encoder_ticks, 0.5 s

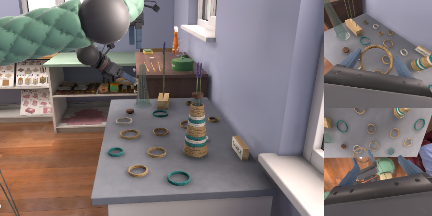R joints 104 28 -85 99 -76 99 -107, 740 -3 414, 0 0 -100, 0 -100 0, 110. L joints 86 38 -91 129 31 -104 -80, 723 96 252, 79 23 -57, 28 -96 0, 92. Torso joints 627. Base. Camera 462 -1205 574, 29 90 -33, 95 -31 0
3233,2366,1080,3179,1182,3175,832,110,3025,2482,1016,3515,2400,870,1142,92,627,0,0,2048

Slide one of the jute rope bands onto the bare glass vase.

3233,2366,1080,3179,1182,3175,831,110,3049,2639,1019,3511,2415,979,1071,83,627,0,0,2048
